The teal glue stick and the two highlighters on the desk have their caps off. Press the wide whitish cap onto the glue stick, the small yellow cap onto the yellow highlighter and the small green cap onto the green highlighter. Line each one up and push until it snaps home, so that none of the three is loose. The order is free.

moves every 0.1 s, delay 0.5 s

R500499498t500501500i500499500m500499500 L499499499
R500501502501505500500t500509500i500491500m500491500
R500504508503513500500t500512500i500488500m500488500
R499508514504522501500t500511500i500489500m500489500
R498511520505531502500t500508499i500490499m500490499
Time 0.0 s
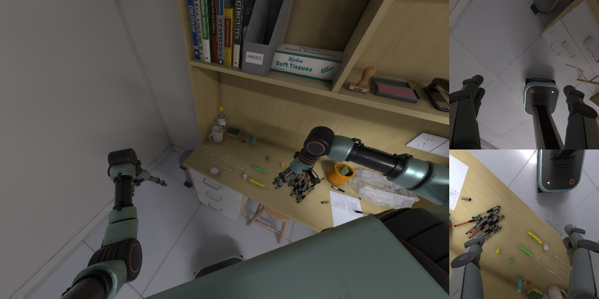C549 R569642331500600500404500472126t500425646i512574647m488574647e627574278 L406669334500600500596500528126t500575645i512426647m488426647e428623259

R494514523506537502500t500507500i500489500m500489500
R490516524505539502500t500506500i500489500m500489500
R485520524504541503500t500506500i500488500m500488500
R482522524503542503500t500507500i500489500m500489500 L500500499
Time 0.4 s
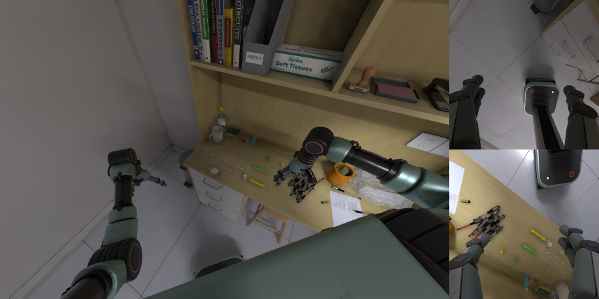C549 R569644335500600503401500489109t500436646i512562647m488562647e624585276 L406669335500600500596500528126t500575645i512426647m488426647e428623259

R478525524502545503500t500508500i500489500m500489500
R476527523501546503500t500508500i500488500m500488500
R474531522500547503500t500509500i500488500m500488500
R472534521498547503500t500509500i500488500m500488500
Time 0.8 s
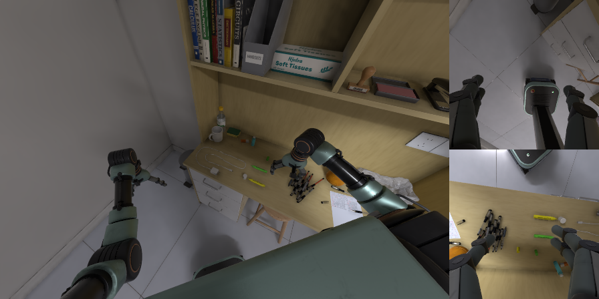C549 R565651346499600510411495544088t500444646i512549647m488549647e608609274 L406669335500600500596500528126t500575645i512426647m488426647e428623259

R472536518497545502500t500509500i500488500m500488500
R473539514496546502500t500511500i500488500m500488500
R478537510496542501500t500512500i500494500m500494500
R484533506497536500500t500512500i500495500m500495500
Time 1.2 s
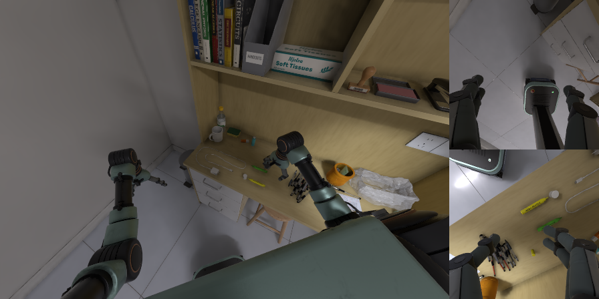C549 R555664356501600510459492591065t500453646i512536647m488536647e581625278 L406669335500600500596500528126t500575645i512426647m488426647e428623259

R490526503498526500500t500512500
R496518500499514500500t500504499i500495499m500495499
R499510499500506500500t500512496i500489497m500489497
Rt500504499i500498499m500498499
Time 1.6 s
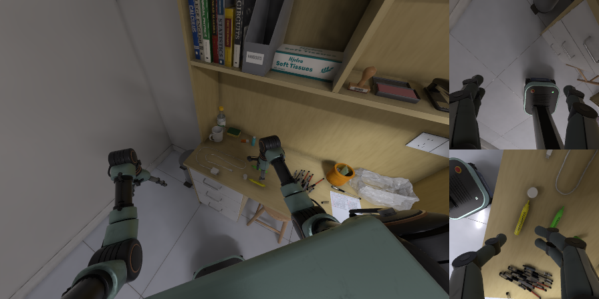C550 R545680362503600502523498597040t500466646i512523647m488523647e563627284 L407669334500600500596500528126t500575645i512426647m488426647e429623259

Rt500502501i500503501m500503501
R501499499500500500500
Ri500504501m500504501
hold
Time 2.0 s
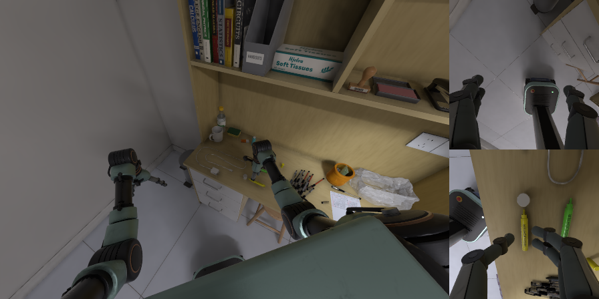C550 R542689363503600498548500588024t500477645i512517646m488517646e558627287 L406669334500600500596500528126t500575645i512426647m488426647e429623259

R500498499
R500502499
R500519500
R499531500
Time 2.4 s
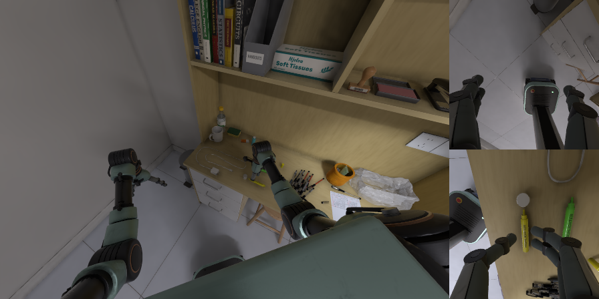C550 R542689363503600498548500588024t500479646i512520647m488520647e558627287 L406669334500600500596500528126t500575645i512426647m488426647e428623259

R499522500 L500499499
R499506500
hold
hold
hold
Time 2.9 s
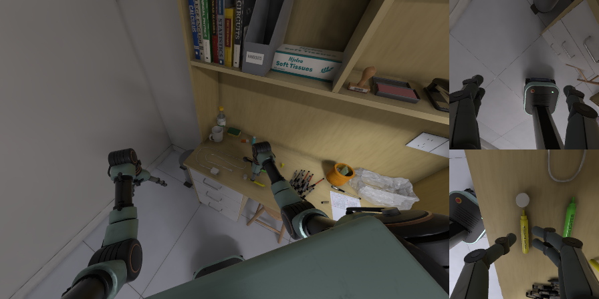C549 R542695364503600498548500588025t500479646i512521647m488521647e557627288 L406669334500600500596500528126t500575645i512426647m488426647e428623259

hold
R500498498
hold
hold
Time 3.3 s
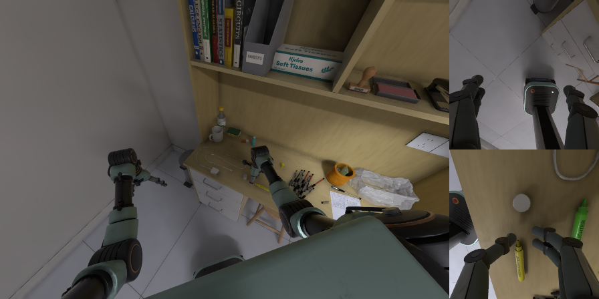C550 R542699364503600498548500588025t500479646i512521647m488521647e556626288 L406669334500600500596500528126t500575645i512426647m488426647e428623259

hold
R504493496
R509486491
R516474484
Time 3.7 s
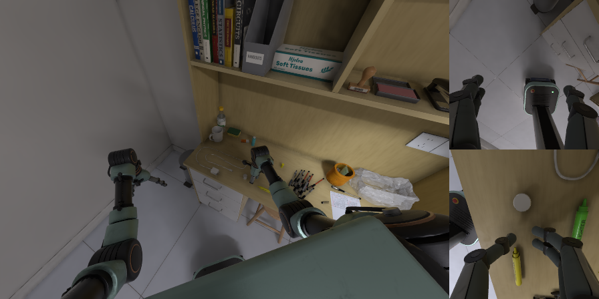C550 R541698364503600498548500588025t500479646i512521647m488521647e556627287 L406669334500600500596500528126t500575645i512426647m488426647e428623259

R521466478500501500500
R522463477
R519468479
R514477485
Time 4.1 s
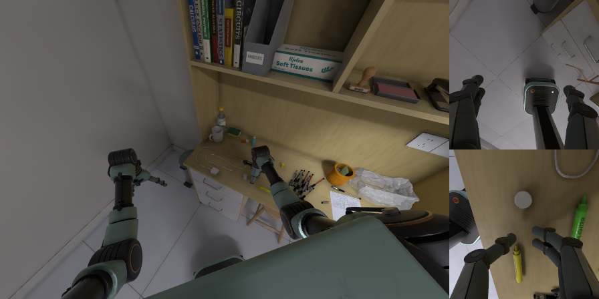C550 R543696362503600498548500588025t500479646i512521647m488521647e559627285 L406669334500600500596500528126t500575645i512426647m488426647e429623259

R508486491
R503493496
hold
hold
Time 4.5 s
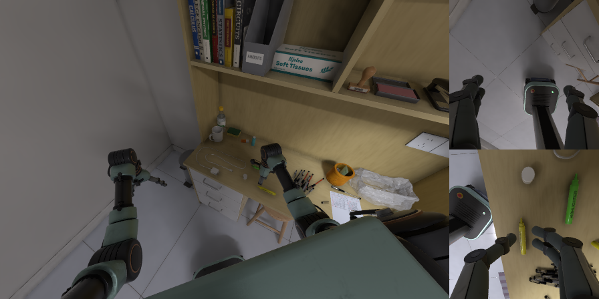C549 R552682353503600499549499587025t500479646i512521647m488521647e571629277 L406669334500600500596500528126t500575645i512426647m488426647e428623259

hold
R500501499 L500501498
R500508499e499508501 L500507499e499508501
R500516499e500517501 L500516499e499517501
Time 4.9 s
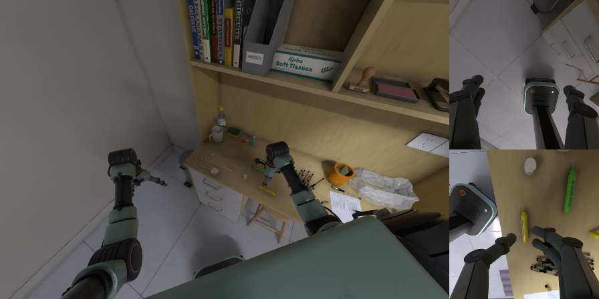C550 R554678351503600498549500587025t500479646i512521647m488521647e575628276 L406669334500600500596500528126t500575645i512426647m488426647e428623259

R500522499e499522501 L500523499e500522501
R500525500e498522500 L500526499e500521500
R500523499e498521500 L500523499e500520500
R500521498e499521500 L500520499e499520501
R500516499e500520501 L500516499e499520501
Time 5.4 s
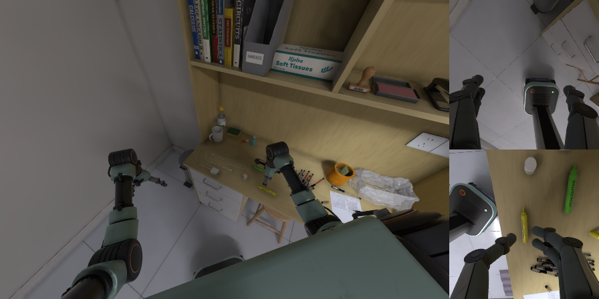C549 R554679351503600498549500587025t500479646i512521647m488521647e574629276 L406669335500600500596500528126t500575645i512426647m488426647e428625259

R500510499e501518502 L500511499e499518502
hold
hold
hold
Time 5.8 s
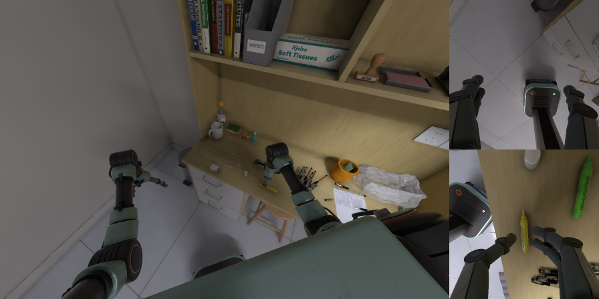C550 R554680351503600498549500587025t500479646i512521647m488521647e574629276 L406671334500600500596500528126t500575645i512426647m488426647e428625259

hold
R500500499
R500501499
R500503500
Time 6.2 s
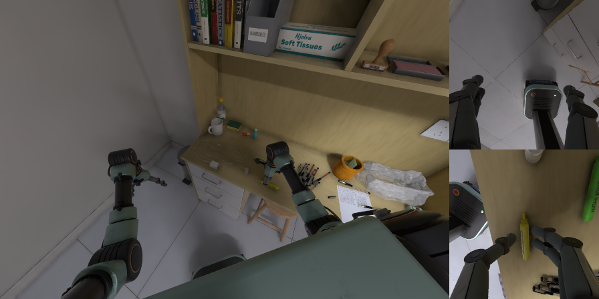C550 R554678351503600498549500587025t500479646i512521647m488521647e575628276 L406668334500600500596500528126t500575645i512426647m488426647e428623259

R500504499
R500504499
R500505499
R500505499
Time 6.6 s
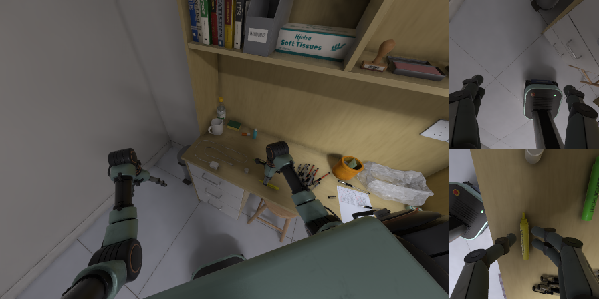C549 R554678351503600498549500587025t500479646i512521647m488521647e575628276 L406669334500600500596500528126t500575645i512426647m488426647e428623259

R500504499
R500504499
R500505499
R500505499
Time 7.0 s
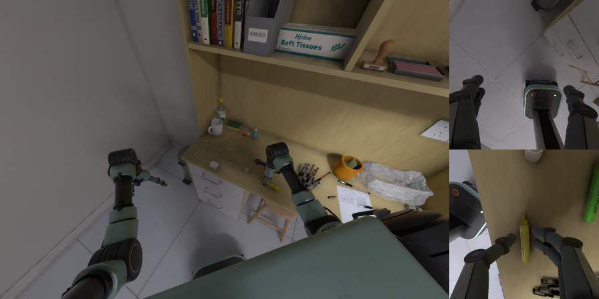C549 R554680351503600498549500587025t500479646i512521647m488521647e574628276 L406669334500600500596500528126t500575645i512426647m488426647e428623259

R500504499
R500504499
R500505499
R500505499
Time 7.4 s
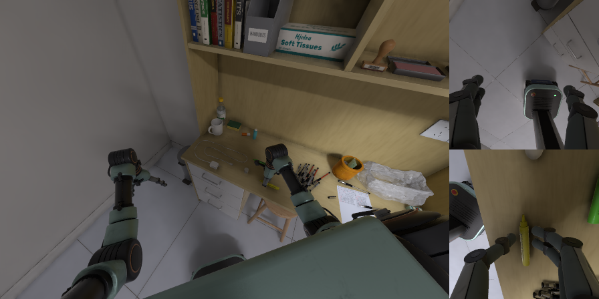C549 R554682351503600498549500587025t500479646i512521647m488521647e573628276 L406669334500600500596500528126t500575645i512426647m488426647e428623259

R500499499
hold
hold
hold
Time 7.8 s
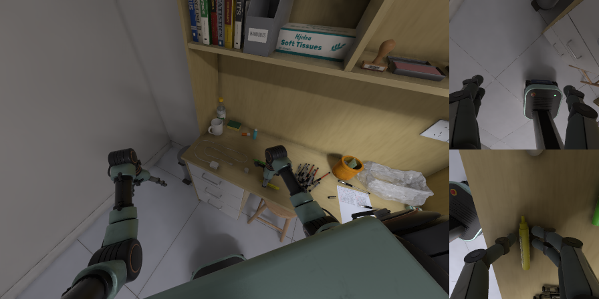C549 R554685351503600498549500587025t500479646i512521647m488521647e573629275 L406669334500600500596500528126t500575645i512426647m488426647e428623259

hold
hold
Rt500502500i500499500m500498500
Rt500506500i500495500m500495500
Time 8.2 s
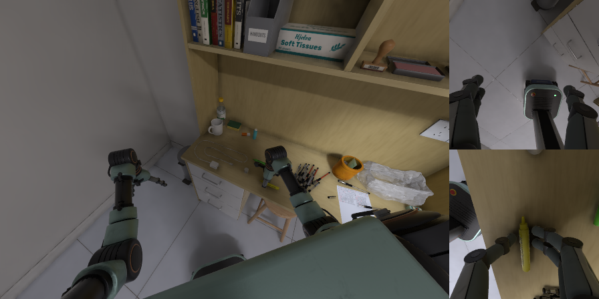C549 R554685351503600498549500587025t500479646i512520646m488521647e573629275 L406669334500600500596500528126t500575645i512426647m488426647e428623259

Rm500495500
R499500499t500506500i500495500m500495500
Rt500506500i500495500m500495500
Rt500506500i500495500m500495500
Rt500503499i500498499m500498499
Rt500507497i500495498m500495498
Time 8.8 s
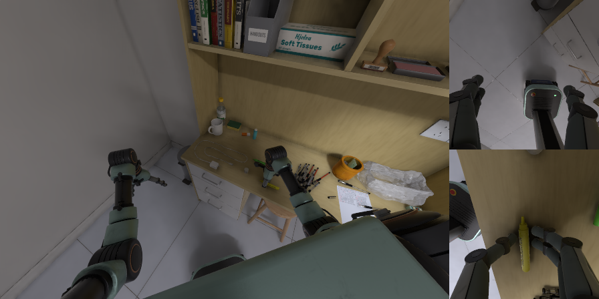C549 R554685351503600498549500587017t500483646i512517647m488517647e573629275 L406669334500600500596500528126t500575645i512426647m488426647e428623259

Rt500510494i500492496m500492496
Rt500511495m500491497
Rt500511495i500491497m500490496
Rm500491497
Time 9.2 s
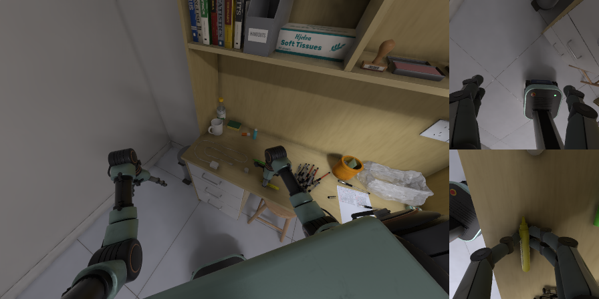C549 R554685351503600498549500587012t500486647i512515647m488515648e573629276 L406669335500600500596500528126t500575645i512426647m488426647e428623259

hold
hold
R501492499500499502500
R501484499499497505500
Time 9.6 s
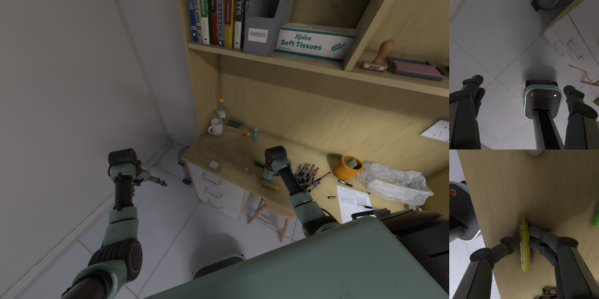C549 R554685351503600498549500587011t500487645i512514646m488514647e573629275 L406669334500600500596500528126t500575645i512426647m488426647e428623259

R503480499498494511500
R504480499496491517500
R507480499496490521500
R508479499498491523500
R510480496499492525500
R510481495500493526500
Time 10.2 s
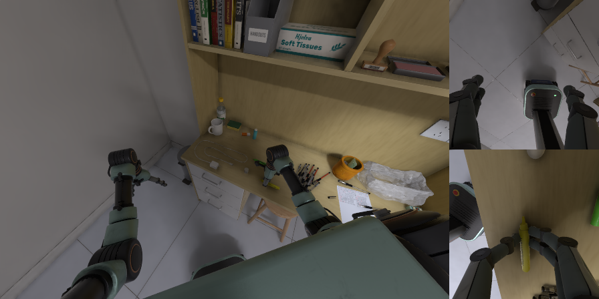C549 R554681351498600497546503589011t500487645i512514646m488514647e579627276 L406669334500600500596500528126t500575645i512426647m488426647e428623259

R512482495501495526500
R512483495502497526500
R513485493504499527500
R513487492506501528500
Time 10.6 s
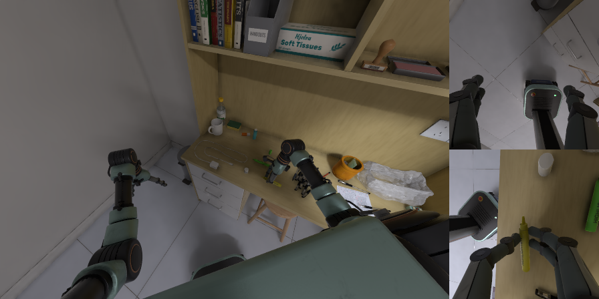C550 R556673351469595491530519594011t500487645i512514646m488514647e596617278 L406669334500600500596500528126t500575645i512426647m488426647e428623259

R514489491508503528500
R514492491509505527500
R513496490510507526500
R511500490512509525500
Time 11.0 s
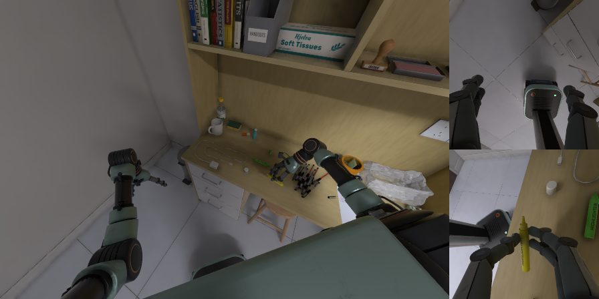C549 R560666349437577489515525596011t500487645i512514646m488514647e609607276 L406669334500600500596500528126t500575645i512426647m488426647e428623259

R510505489514512523500
R509510489514514521500
R506514489514513517500
R503516491512512513500
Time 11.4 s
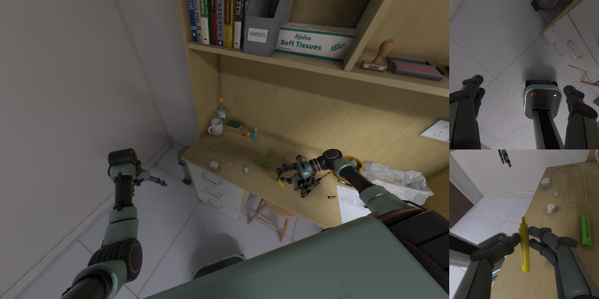C549 R567661346410543503512517598011t500487645i512514646m488514647e614604271 L406669334500600500596500528126t500575645i512426647m488426647e428623259

R500513494508508508500
R499508497
R499504499
R500503499
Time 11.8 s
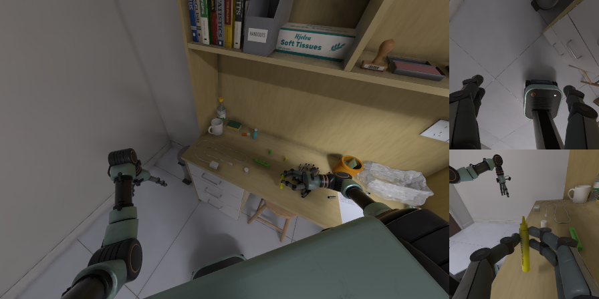C549 R571664342404515524525505597011t500487645i512514646m488514647e609611266 L406669335500600500596500528126t500575645i512426647m488426647e428623259

R499501499
R499500499
hold
hold
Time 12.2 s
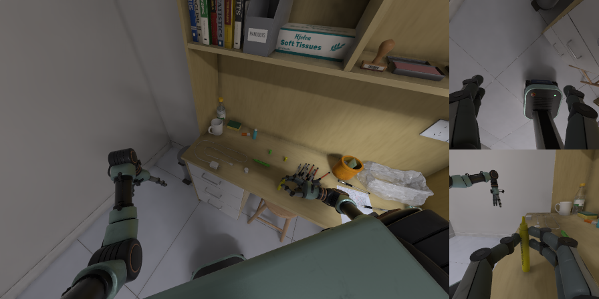C549 R571670341406502533533499594011t500487645i512514646m488514647e604615266 L406669335500600500596500528126t500575645i512426647m488426647e428623259

hold
hold
R500499499
R500499500
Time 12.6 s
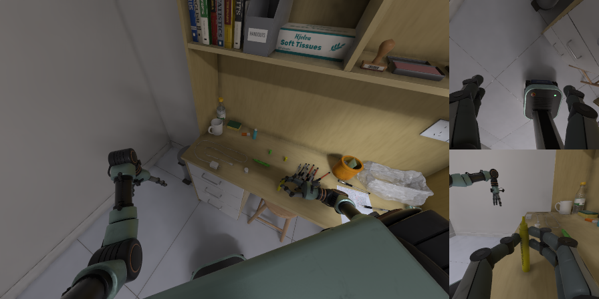C549 R571670341406503533533499594011t500487645i512514646m488514647e603616267 L406669335500600500596500528126t500575645i512426647m488426647e428623259

hold
hold
R499499499
hold
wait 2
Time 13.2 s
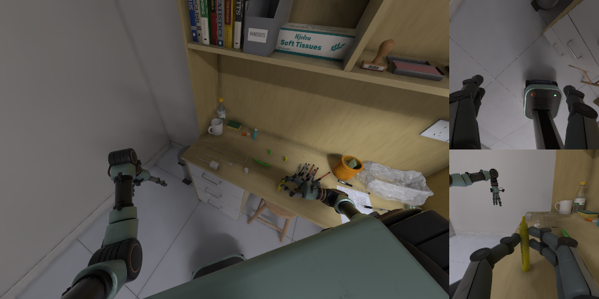C549 R571670341406503533533499594011t500487645i512514646m488514647e603616267 L406669335500600500596500528126t500575645i512426647m488426647e428623259

Rt500505498i500495498m500495498
Rt500499500i500499500m500499500
Rt500498500i500502500m500502500
Rt500498500i500503500m500503500
Rt500498500i500504500m500504500
hold
Rt500498500i500501500m500501500
hold
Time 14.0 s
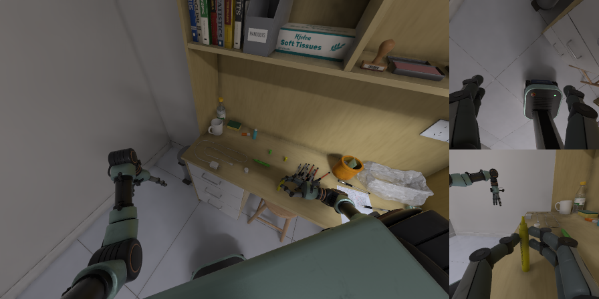C549 R571670341406503533533499594014t500484646i512515647m488515647e603616267 L406669335500600500596500528126t500575645i512426647m488426647e428623259

R504496497t500497500i500502500m500502500
R512492495t500497500
R521487495504496495500
R528484499512491486500
R529482507521486478500
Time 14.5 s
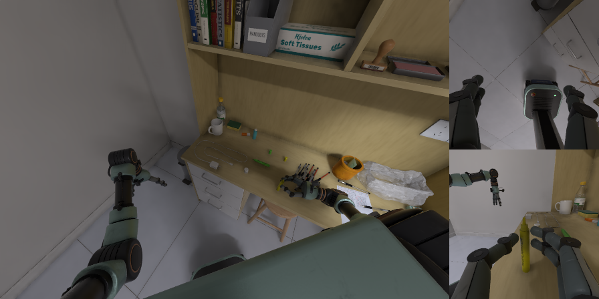C549 R571670341406503533533499594019t500482646i512518647m488518647e603616267 L406669335500600500596500528126t500575645i512426647m488426647e428623259

R525482517527482474500
R520484527529479473500
R515485533530477473500
R510487538530477473500i500499500m500499500
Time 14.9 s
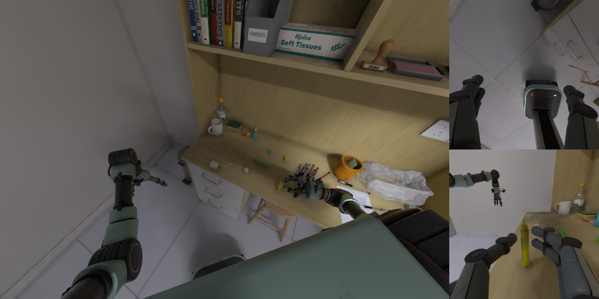C549 R578667340405506530529493595024t500479646i512520647m488520647e608611268 L406669335500600500596500528126t500575645i512426647m488426647e428623259

R507490540529477473500
R504493540527477474500
R502496539525476475500
R500500537522477476500
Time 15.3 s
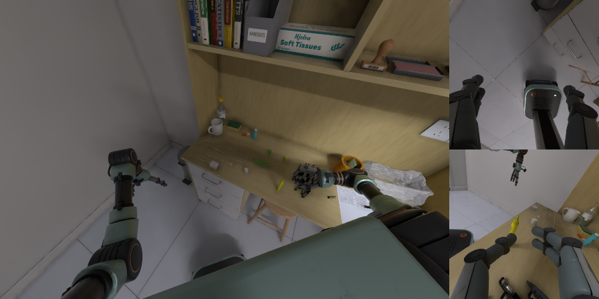C549 R588661348407534512493452587024t500479646i512520647m488520647e612602280 L406669335500600500596500528126t500575645i512426647m488426647e428623259

R498502538521476474500
R497506534519477473500
R497508531517478473500
R498511526514479473500
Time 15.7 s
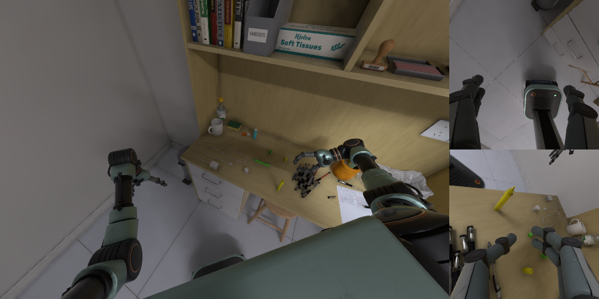C550 R591658365424564502446434552023t500479646i512519647m488519647e606599294 L406669334500600500596500528126t500575645i512426647m488426647e428623259

R498514521511480473500
R498516514508483474500
R498515508506487478500
R499513504504491484500
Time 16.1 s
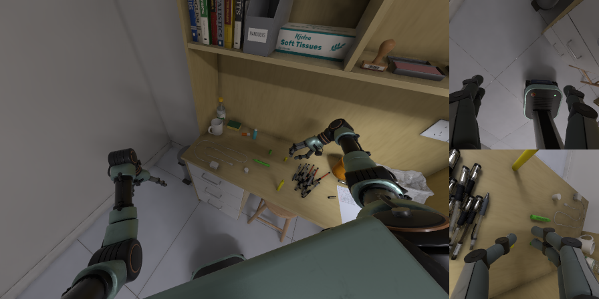C550 R592661381451587503413451509023t500479646i512519647m488519647e597599304 L406669334500600500596500528126t500575645i512426647m488426647e428623259

R500510501502496491500
R499507499501498495500
R500503498
hold
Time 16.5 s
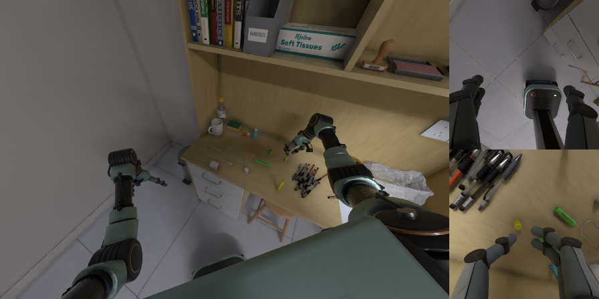C550 R592668390485599507403487478023t500479646i512519647m488519647e588604306 L406669334500600500596500528126t500575645i512426647m488426647e428623259

hold
hold
hold
hold
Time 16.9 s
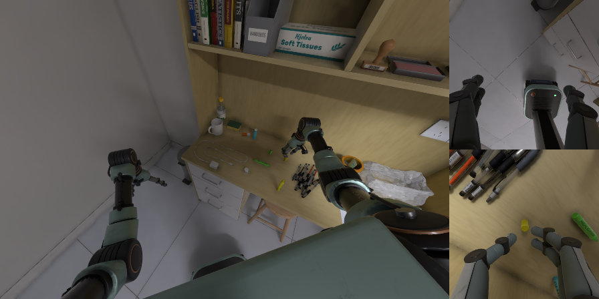C550 R592672391497599510404500471023t500479646i512519647m488519647e585606306 L406669334500600500596500528126t500575645i512426647m488426647e428623259

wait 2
R499507498
R499515498
R498519498
R499516499
R500511499
R500507499
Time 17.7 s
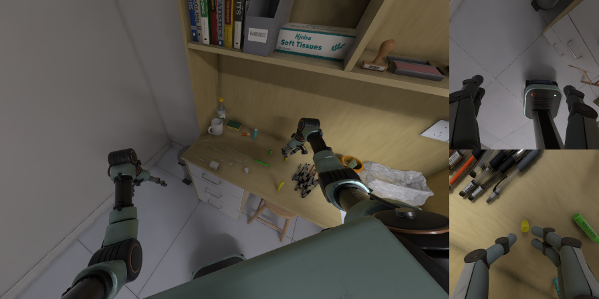C550 R592673391497599510404500472023t500479646i512519647m488519647e585606306 L406669334500600500596500528126t500575645i512426647m488426647e428623259

hold
hold
hold
Rt500505500i500495500m500494500
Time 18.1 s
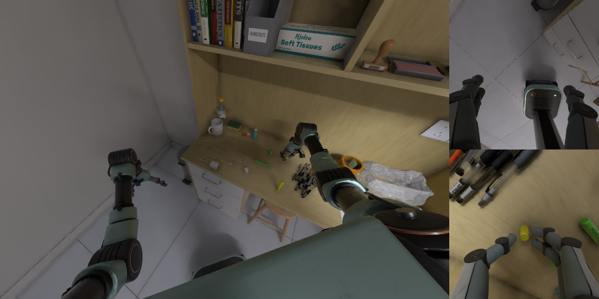C550 R592680390497600509404500472023t500479646i512519647m488519647e582606307 L406669334500600500596500528126t500575645i512426647m488426647e428623259

hold
Rt500505500i500495500m500494500
Rt500505500i500495500m500494500
Rt500505500i500495500m500494500
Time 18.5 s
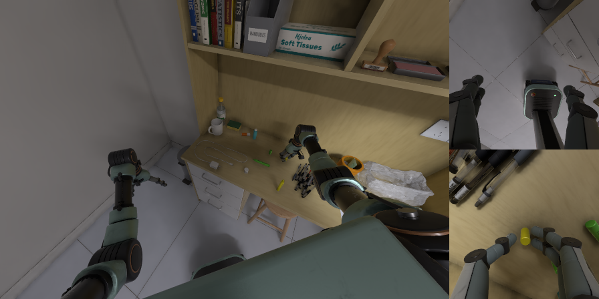C550 R592682390497599510404500472023t500479646i512519647m488519647e582606308 L406669334500600500596500528126t500575645i512426647m488426647e428623259

Rt500505500i500495500m500494500
Rt500500499i500494500m500499499
R499499498t500504498i500498499m500496498
Rt500508497i500496498m500493497
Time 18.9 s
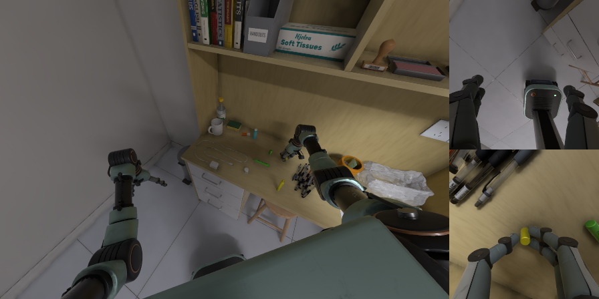C550 R592682390497599510404500472012t500485646i512514647m488513647e582606308 L406669334500600500596500528126t500575645i512426647m488426647e428623259

Rt500511496i500496497m500492497
Rt500508497i500496498m500493498
hold
Ri500495498m500493497
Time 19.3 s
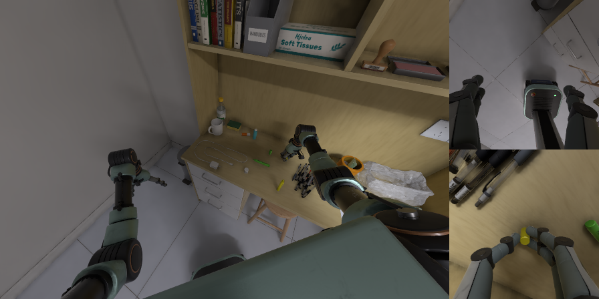C550 R592682390497599510404500472008t500485646i512510647m488511647e582606308 L406669334500600500596500528126t500575645i512426647m488426647e428623259

Rt500507497
hold
R499494499t500508497
R499485498i500494498
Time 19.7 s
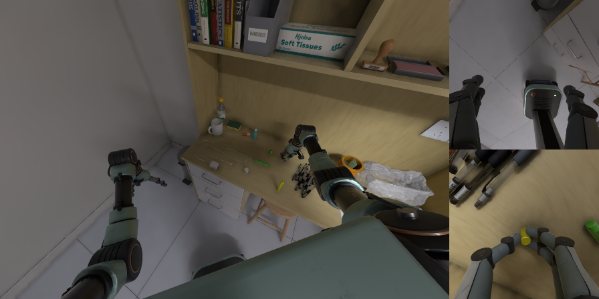C550 R592682390497599510404500472006t500487645i512511646m488510647e582606307 L406669334500600500596500528126t500575645i512426647m488426647e428623259

R498474493499495500500m500493497
R494464484496488501500
R490460476495484502500t500509496m500492497
R486462470496485502500t500510496i500493497
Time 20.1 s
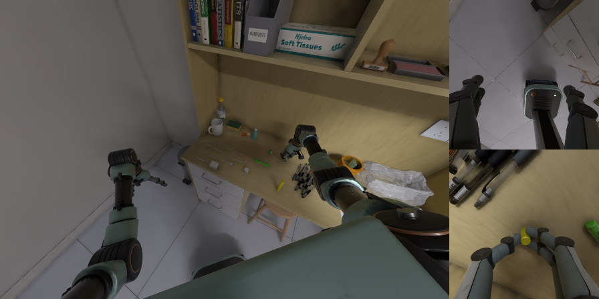C550 R592681390497600509404500472006t500487645i512511646m488510647e582606307 L406669334500600500596500528126t500575645i512426647m488426647e428623259

R484465465497487502500
R482468461497488502500
R480471457498489502500
R479474456499490502500
